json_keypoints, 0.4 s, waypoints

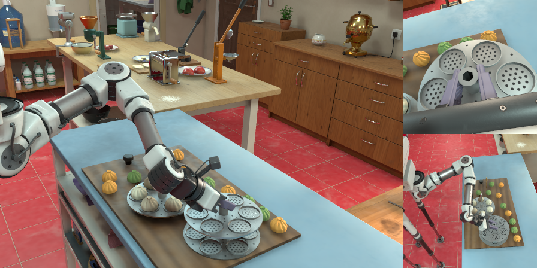R 708 -262 110, 80 -8 -59, -10 -100 1, 24. Base. Camera 68 -922 706, 58 71 -40, 78 -62 4
{"arm": {"points": [612.0, -252.2, 180.5, 710.5, -240.2, 109.5, 706.3, -284.1, 109.9]}, "base": [0.0, 0.0, 0.000]}

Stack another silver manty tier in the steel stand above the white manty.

{"arm": {"points": [610.1, -244.3, 285.1, 708.9, -237.5, 215.2, 705.5, -271.4, 215.5]}, "base": [-0.3, 0.9, 0.000]}
